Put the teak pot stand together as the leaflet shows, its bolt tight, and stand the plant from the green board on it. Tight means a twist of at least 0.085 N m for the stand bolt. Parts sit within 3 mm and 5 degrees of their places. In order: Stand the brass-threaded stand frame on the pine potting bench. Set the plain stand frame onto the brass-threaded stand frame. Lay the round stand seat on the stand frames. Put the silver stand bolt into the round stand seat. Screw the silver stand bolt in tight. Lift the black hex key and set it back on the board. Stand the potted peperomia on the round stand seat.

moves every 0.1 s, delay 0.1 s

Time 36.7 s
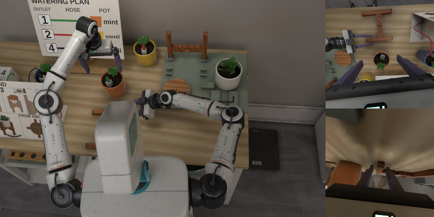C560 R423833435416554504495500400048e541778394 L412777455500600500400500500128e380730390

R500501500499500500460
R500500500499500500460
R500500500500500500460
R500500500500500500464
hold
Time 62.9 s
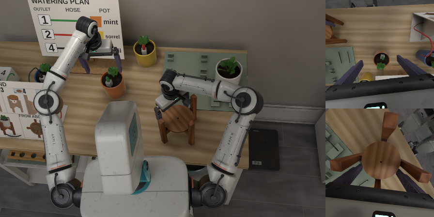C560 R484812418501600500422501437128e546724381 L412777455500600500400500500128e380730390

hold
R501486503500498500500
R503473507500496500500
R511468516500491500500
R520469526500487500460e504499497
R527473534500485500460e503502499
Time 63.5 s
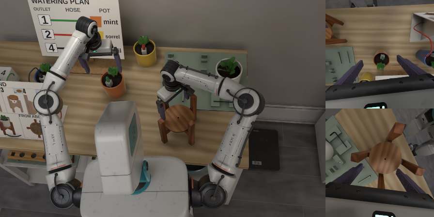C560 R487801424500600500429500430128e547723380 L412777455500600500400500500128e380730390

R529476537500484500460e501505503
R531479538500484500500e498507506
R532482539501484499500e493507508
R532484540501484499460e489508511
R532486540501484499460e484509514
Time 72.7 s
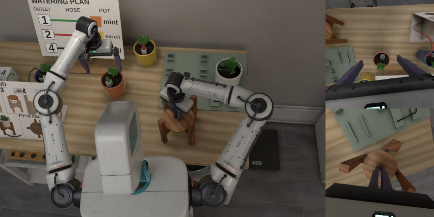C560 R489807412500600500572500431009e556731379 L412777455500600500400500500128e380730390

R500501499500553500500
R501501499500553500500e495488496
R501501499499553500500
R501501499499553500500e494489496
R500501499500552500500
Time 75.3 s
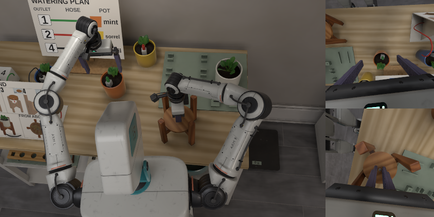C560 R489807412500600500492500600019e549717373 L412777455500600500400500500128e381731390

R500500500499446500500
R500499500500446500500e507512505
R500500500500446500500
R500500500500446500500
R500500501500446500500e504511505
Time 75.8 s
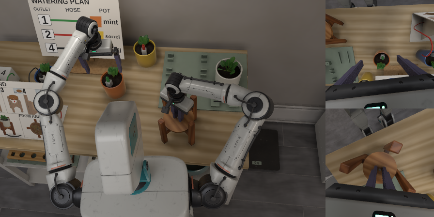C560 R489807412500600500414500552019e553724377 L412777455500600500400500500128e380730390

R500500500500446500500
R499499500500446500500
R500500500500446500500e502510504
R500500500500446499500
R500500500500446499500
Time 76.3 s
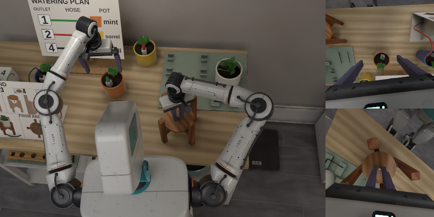C560 R489807412500600500411500454019e556731379 L412777455500600500400500500128e380731390

R500500500500447500500e503509503
R500500500500447500500
R500500500500446500500
R500500500500446500500e502509503
R500500500500446500500
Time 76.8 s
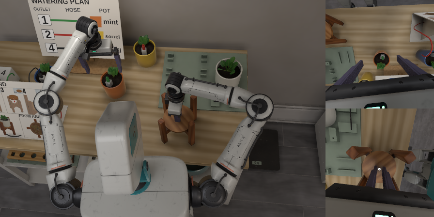C560 R489807412500600500493500400019e557736381 L412777455500600500400500500128e380730390

R500500500500446500500e501507502
R500500500500446500500
R500500500500446500500
R500500500500446500500e501506502
R500500500500450500500
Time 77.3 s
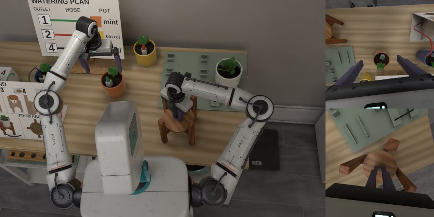C560 R489807412500600500582500443019e558741383 L412777455500600500400500500128e380731390

R500499500500469500500
R500500500500489500500
hold
R500500500500500500481
hold
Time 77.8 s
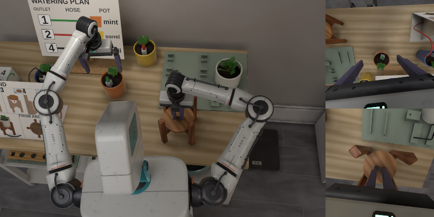C560 R489807412500600500599500488019e558743383 L412777455500600500400500500128e380730390

hold
hold
R500500500500504500500
R500500500500524500500
R500500500500544500500e499492498
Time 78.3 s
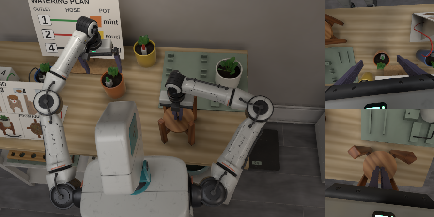C560 R489807412500600500598500481008e558743383 L412777455500600500400500500128e380731390

R500500500500553500500
R500500500500555500500e498490497
R500500500500555500500
R500500500500554499500
R500500500500554499500e497490498
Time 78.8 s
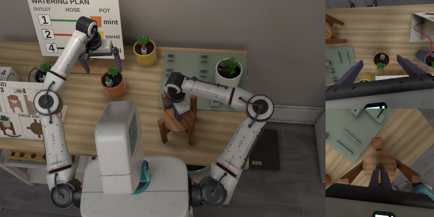C560 R489807412500600500545500411008e558738382 L412777455500600500400500500128e380731390

R500500499500555500500
R500500499500555500500e498489496
R501500499500555500500
R501500499500555500500
R500500499499555500500e496489497
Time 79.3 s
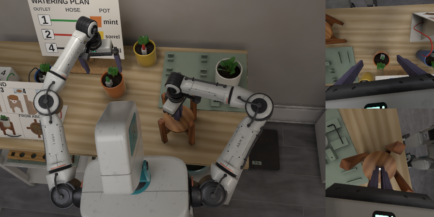C560 R489807412500600501438501422008e556733380 L412777455500600500400500500128e380730390

R500500499499555500500
R500500499500555500500e496489496
R500500499500555500500
R500500499500555500500e495488495
R500500500500555500500
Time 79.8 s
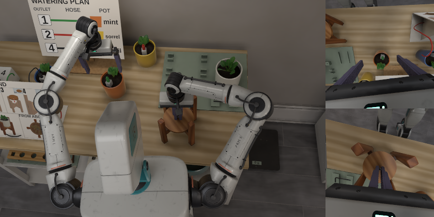C560 R489807412501600500401500514008e555727378 L412777455500600500400500500128e380730390

R500500500500554501500e494487495
R500500500500554501500
R500500500500555500500e492486494
R499500500500555500500
R499500500500551500510
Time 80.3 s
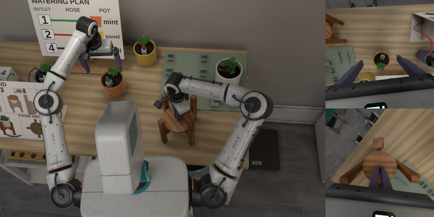C560 R489807412500600500462500593008e551720375 L412777455500600500400500500128e380730390

R500500500500532500500e494491496
R500500501
hold
hold
hold
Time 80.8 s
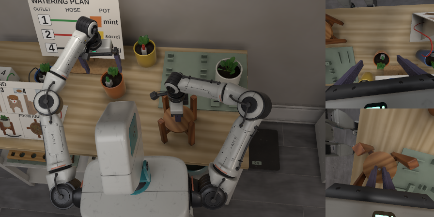C560 R489807412500600500500500600018e549716373 L412777455500600500400500500128e380730390

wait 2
R500500500500477500500
R500500500500454500500e509512505
R500501500500446500500
R500500500500446500500e508514506
R500500500500445500500
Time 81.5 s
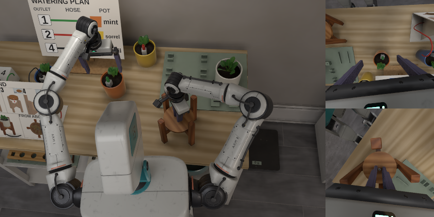C560 R489807412500600500448500585018e552721375 L412777455500600500400500500128e380730390

R500500500500445500500e505512505
R500500500499445500500
R500500500500445500500e504511505
R500501500500446500500
R500500500500446500500
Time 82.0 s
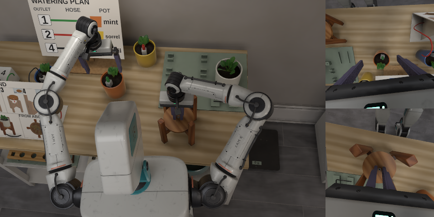C560 R489807412500600500400500498018e555728378 L412777455500600500400500500128e380730390

R500500500500445500500e502509503
R500500500500445500500
R500500500500445499500
R500500500500445500500e503509503
R500500500500446500500
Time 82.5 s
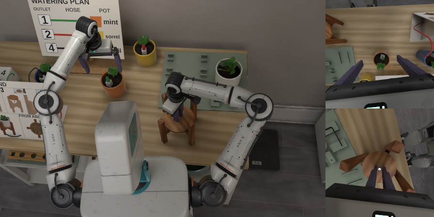C560 R489807412500600500451500413018e556734381 L412777455500600500400500500128e380731390

R500500500500446500500
R500500500500445500500e502508502
R500500500500445500500
R500500500500445500500
R500501500500445500500e502507502
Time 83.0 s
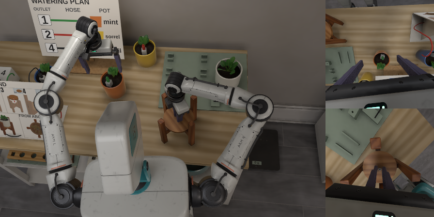C560 R489807412500600500550500414018e557739382 L412777455500600500400500500128e380731390

R500500500501446500500
R500500500500449500500
R500500500500468500500
R500500500500489500500
hold
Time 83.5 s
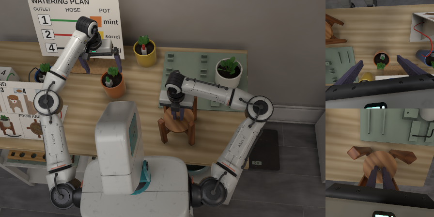C560 R489807412500600500599500485018e558743384 L412777455500600500400500500128e380730390

R500500500500500500482
hold
hold
hold
hold
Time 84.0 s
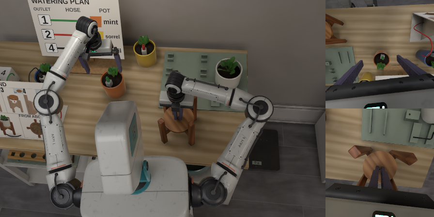C560 R489807412500600500599500487009e558743384 L412777455500600500400500500128e380730390

hold
R500500500500504500500e500497499
R500500500500524500500e500494498
R500500500500544500500
R500500500500553500500e499493498
R500500500500554500500
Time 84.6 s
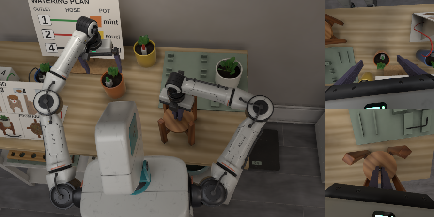C560 R489807412500600500589500454009e558742383 L412777455500600500400500500128e380730390

R499500500500555500500e498490497
R499500500500555500500
R500500500500555500500e498490497
R500500500500555500500
R500500500500555500500
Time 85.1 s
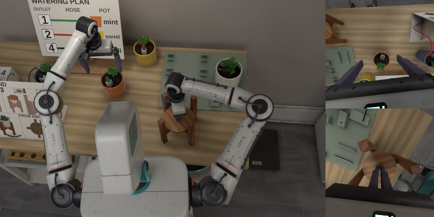C560 R489807412500600500505500400009e557737381 L412777455500600500400500500128e380731390

R500500500500554500500e496489497
R500500500500555500500
R500500500500555500500
R500500500500555500500e496489496
R500500500500555500500
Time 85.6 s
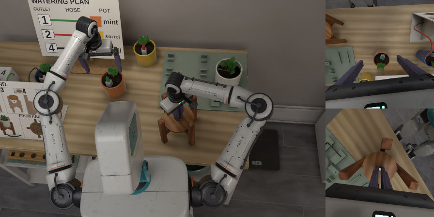C560 R489807412500600500416500445009e556732380 L412777455500600500400500500128e380730390

R500500500500555500500e495488496
R500500500500554500500
R500500500500554500500e494488496
R500500500500555500500
R500500500500555500500e493487495
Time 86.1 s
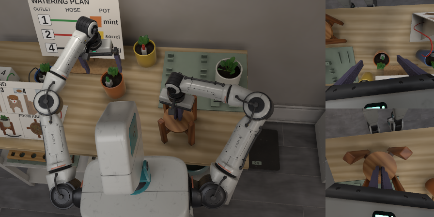C560 R489807412500600500410500544009e554725377 L412777455500600500400500500128e380730390

R500500500500555500500
R500500500500555500500e491485494
R500500500500551500510
R500500500500532500509
hold
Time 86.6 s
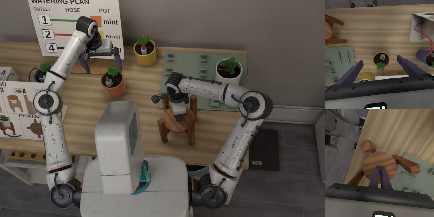C560 R489807412500600500491500600009e550718374 L412777455500600500400500500128e380730390

hold
hold
hold
hold
hold
R500500500500477500500
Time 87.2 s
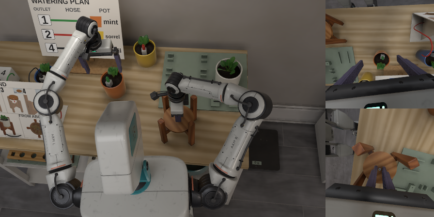C560 R489807412500600500501500600018e550717374 L412777455500600500400500500128e380730390

R500500500500454500500e506511505
R500501500500446500500
R500500500500445500500
R500500500500445500500e505512506
R500500500500446500500
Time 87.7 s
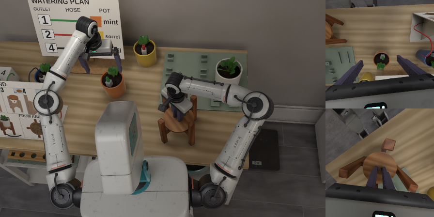C560 R489807412500600500424500566018e553723376 L412777455500600500400500500128e380730390

R500500500500445499500
R500501500500445499500e503511505
R500500500500446500500
R500500500500445500500
R501500500500445500500e502510504
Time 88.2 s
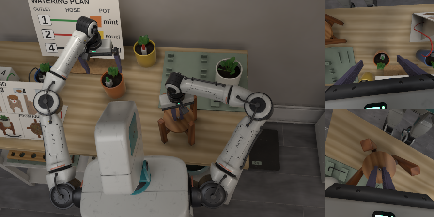C560 R489807412500600500405500468018e555730379 L412777455500600500400500500128e380730390

R500500500500445500500
R500500500500445500500
R500500500500445500500e501508503
R500500500500446500500
R500500500500445499500
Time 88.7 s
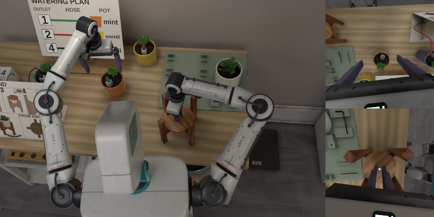C560 R489807412500600500480500402018e557735381 L412777455500600500400500500128e380730390

R500500500500445499500e501508503
R500500500500445500500
R500500500500445500500e502507502
R500501500500445500500
R499500500500445500500
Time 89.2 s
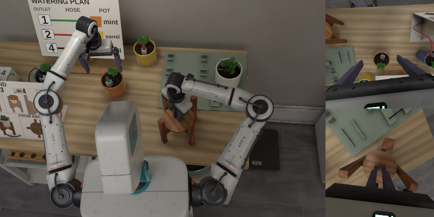C560 R489807412500600500574500433018e558740383 L412777455500600500400500500128e380730390

R500500500500449500500e501506501
R500500500500469500500
R500500500500489500500
hold
R500500500500501500482
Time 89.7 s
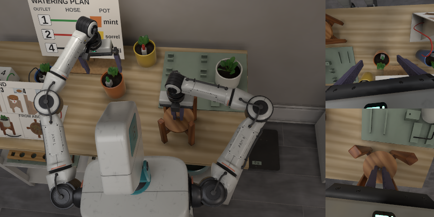C560 R489807412500600500599500487018e558743383 L412777455500600500400500500128e381731390

R500500500
hold
hold
hold
hold
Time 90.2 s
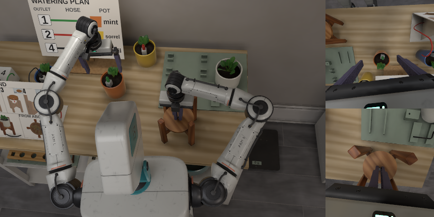C560 R489807412500600500599500486009e558743383 L412777455500600500400500500128e381731390

R500500500500503501500
R500500500500523501500
R500500500500544500500e499492498
R500500500500553500500
R500500500500554500500
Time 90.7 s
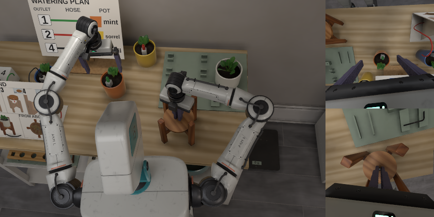C560 R489807412500600500583500445009e558742383 L412777455500600500400500500128e380731390

R500500500500555500500e498492498
R500500500500555500500
R500500500500555499500e497490498
R500500500500555500500
R500500500500555500500e497489497
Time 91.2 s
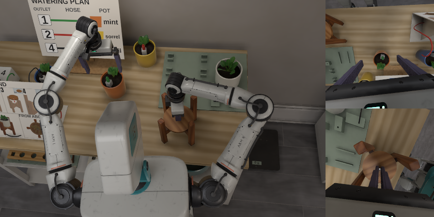C560 R489807412500600500494500400009e557737382 L412777455500600500400500500128e380730390

R500500500500555500500
R500500500500555500500
R500500500500554500500e496489496
R500500500500554500500
R500500500500555500500
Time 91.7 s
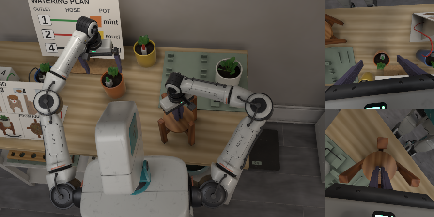C560 R489807412500600500411500454009e556732380 L412777455500600500400500500128e380731390

R500500500500555500500e496488496
R500500500500555500500
R500500499500555500500e495487495
R500500500500555500500
R500500500500555500500e494487494
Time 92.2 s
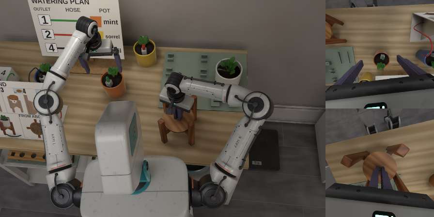C560 R489807412500600500416500554009e554725377 L412777455500600500400500500128e380730390

R500500500500555500500
R499500500500554500500e492486494
R499500500500551500510
R500500500500532500500
R500500500500511500500
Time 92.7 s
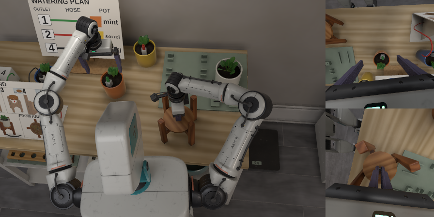C560 R489807412500600500497500600009e550718374 L412777455500600500400500500128e380731390

hold
hold
hold
R500500500500476500500
R500500500500453500500e507510505
R500501500500446500500
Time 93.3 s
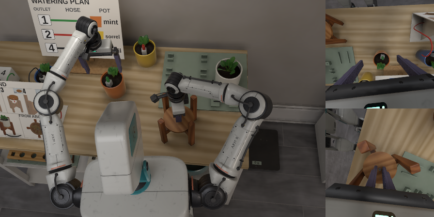C560 R489807412500600500477500597019e550719375 L412777455500600500400500500128e380731390

R500500500500446500500
R500500500500445500500e506513505
R500500500500445500500
R500500500500445500500e504511504
R500500500500445500500
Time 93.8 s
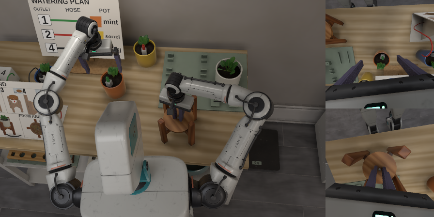C560 R489807412500600500404500529019e554726378 L412777455500600500400500500128e380730390

R501500500500446500500
R500501500500446500500e503510504
R500501500500445500500
R500500500500445499500
R500500500500445499500e501508504
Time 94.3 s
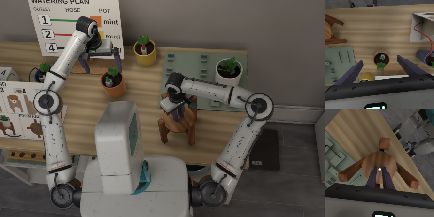C560 R489807412500600500426500432019e556733380 L412777455500600500400500500128e380730390

R500500501500445500500
R500500500500445500500e502508502
R500500500500445500500
R500500500500445500500
R500500500500446500500e502507502
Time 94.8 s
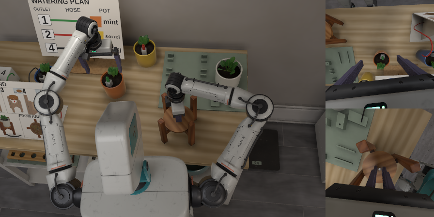C560 R489807412500600500521500402019e557738382 L412777455500600500400500500128e380731390

R500500500500446500500
R500500500500445500500
R500500500500445500500e501507502
R500500500500449500500
R500500500500468500500
